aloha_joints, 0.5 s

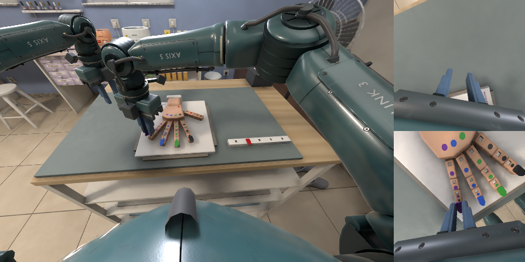R joints 109 -8 -102 72 -67 81 104, 425 122 74, 0 1 -100, -45 -89 -1, 13. L joints 106 35 -104 63 -76 92 85, 583 274 98, 0 0 -100, 85 -53 0, 30. Torso joints 266. Base. Head -4 45. Camera 110 -6 376, 70 -5 -71, -8 -100 0
[1.851, 0.613, -1.808, 1.101, -1.334, 1.607, 1.476, 0.28, 1.902, -0.142, -1.788, 1.262, -1.174, 1.421, 1.810, 0.12, 0.266, 0.000, 0.000, 0.000, -0.077, 0.793]

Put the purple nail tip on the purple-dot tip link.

[1.851, 0.613, -1.808, 1.101, -1.334, 1.608, 1.476, 0.28, 1.885, -0.143, -1.802, 1.268, -1.187, 1.403, 1.813, 0.00, 0.266, 0.000, 0.000, 0.000, -0.075, 0.792]
